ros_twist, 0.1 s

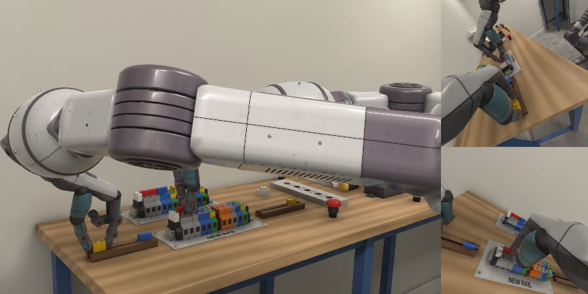R 758 399 82, 8 0 -100, 100 -2 8, 0, tips 22 43 153, 25 66 155, 9 56 79. L 725 614 42, 0 -3 -100, -17 98 -3, 13, tips 21 -33 154, 23 -78 156, 8 -54 93. Camera -262 860 451, 86 -46 -20, -47 -88 2

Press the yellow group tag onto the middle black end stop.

right_twist: {linear: {x: 0.000, y: 0.000, z: 0.000}, angular: {x: 0.00, y: 0.00, z: 0.00}}
right_gripper: {position: 0.000}
right_thumb: {thumb_x: 0.000, thumb_y: 0.000, thumb_z: 0.000}
right_index: {index_x: 0.000, index_y: 0.000, index_z: 0.000}
right_middle: {middle_x: 0.000, middle_y: 0.000, middle_z: 0.000}
left_twist: {linear: {x: 0.000, y: 0.000, z: 0.000}, angular: {x: 0.00, y: 0.00, z: 0.00}}
left_gripper: {position: 0.000}
left_thumb: {thumb_x: 0.005, thumb_y: -0.040, thumb_z: -0.018}
left_index: {index_x: 0.009, index_y: 0.036, index_z: -0.025}
left_middle: {middle_x: 0.000, middle_y: 0.005, middle_z: -0.010}
